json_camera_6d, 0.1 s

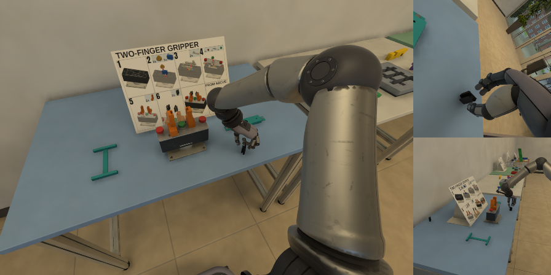R 131 22 628, 0 66 75, 97 19 -16, 26, tips 13 20 104, 20 59 105, 5 58 105, -8 34 55. Base. Head -20 49. Camera 538, 0 -66 -75
{"arm": {"position": [0.131, 0.022, 0.628], "rotation": [0.247, -0.726, 0.642, 0.969, 0.187, -0.162], "gripper": 0.026, "thumb": [0.013, 0.020, 0.104], "index": [0.020, 0.059, 0.105], "middle": [0.005, 0.058, 0.105], "ring": [-0.008, 0.034, 0.055]}, "base": [0.000, 0.000, 0.000], "head": [-0.350, 0.850]}

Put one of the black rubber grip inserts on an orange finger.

{"arm": {"position": [0.134, 0.029, 0.636], "rotation": [0.256, -0.730, 0.634, 0.967, 0.189, -0.172], "gripper": 0.025, "thumb": [0.013, 0.021, 0.105], "index": [0.020, 0.059, 0.105], "middle": [0.005, 0.058, 0.105], "ring": [-0.008, 0.034, 0.055]}, "base": [0.000, 0.000, 0.000], "head": [-0.350, 0.850]}
